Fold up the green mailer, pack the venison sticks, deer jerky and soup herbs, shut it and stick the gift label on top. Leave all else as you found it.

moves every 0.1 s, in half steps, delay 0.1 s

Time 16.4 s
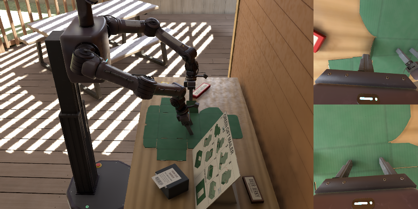C534 R545788605538592497493500400080e483685552 L548775658498595470493470405000e490672707

R497526497 L499494452494500500500
L497496451497500500500
L497502451
L497510451
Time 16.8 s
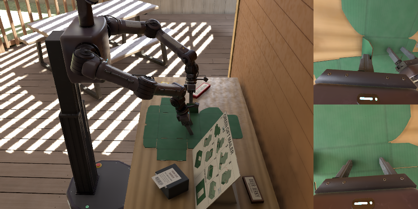C534 R545788605538592497493500400080e483685552 L547774647498594466493466406000e491673704

L497516453
L498524459
L498530465
L499534470
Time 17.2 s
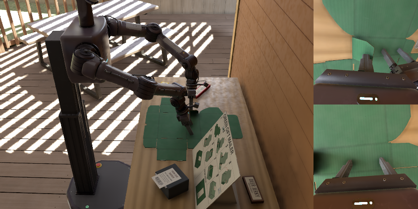C534 R545788605538592497493500400080e483685553 L547779638498594466494466406000e492676697

L498536477
L499534486
R498520496500500500460 L499530492
R495492481500500500460 L501518496
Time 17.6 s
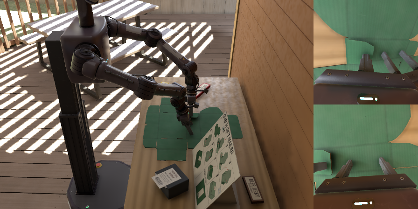C534 R545788605538592497493500400080e483685553 L546786633498594466494466406000e492681690

R494462461500500503460 L500502500
R494450442501500508460e497462448 L500482503
R487464429503500515460e494464451 L497460503501500496500e506472524
R482482419503500521460 L492446491507498488500
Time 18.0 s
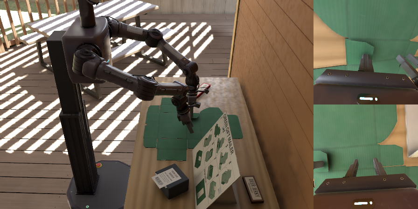C534 R544782595534594498493500400040e483680544 L547785633498594466494466406000e492681690

R478494414502500525461 L488448480515494479540
R479500410501500527500 L489464475519494474540
R482502409501500527500 L495480481520494473540
R484502411502500528500e500494497 L497498485522496474540
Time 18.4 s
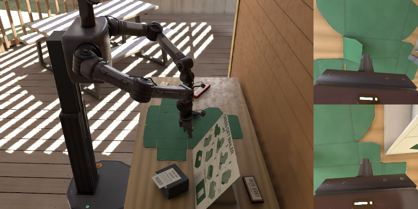C534 R540781576515599499493500400000e479676535 L546775629514596477493478403000e493674696

R483502418502500525500e505494504 L501508490522496474540
R489500451500500516500 L502510494522496474540
R492500485 L500510497521498476540
L497504497513500485529
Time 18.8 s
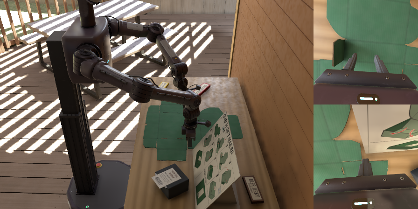C534 R538781562500600501493501400000e479675533 L546777627533594494493496400058e494673690

R497498503
hold
hold
hold
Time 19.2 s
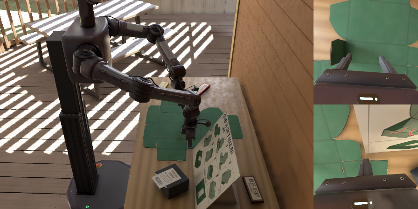C534 R538781562500600500493500400000e479675533 L546777627537593498493500400080e494674687

hold
L496498502
R497498503
L497498503
L497498503
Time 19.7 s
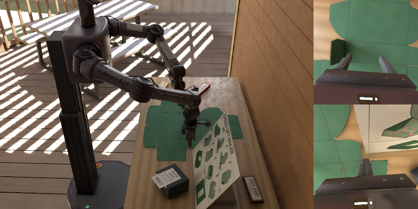C534 R538781562500600500493500400000e479675533 L546777627537593498493500400080e494674688

hold
hold
R497524497 L502528501
R497546497 L504554501498498499500e495532475
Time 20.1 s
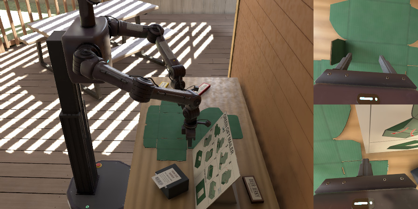C534 R538782562501600500493500400000e479675533 L546778627537593497493500400080e494674688

R496546499499502502500 L503554500
R499528502 L502536501
R498512509500500500500 L496530502
R498506514 L497526503
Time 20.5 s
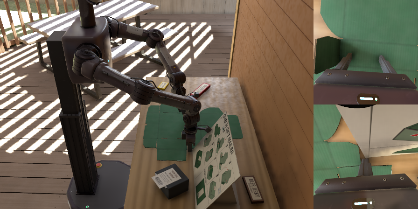C534 R538790562500600500492500400000e480680537 L547788626538593497494500400080e493680684

R499504520 L496526502
R501500517
R501492514
R501482517
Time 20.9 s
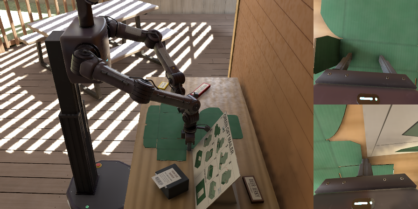C534 R537790563500600499492499400000e480681539 L547788626539592498494500400080e492681683

R501474517 L496526502
R502470520
R502468523507498501500
R502468525513498500500
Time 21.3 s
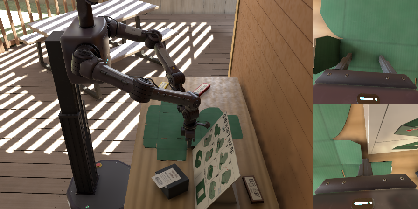C534 R538784564500600499492499400000e480678538 L547788626539592498494500400080e492681683

R502470528523498498500e493484474
R503470534531500497500
R503474537535500498500
R505480538535498498500
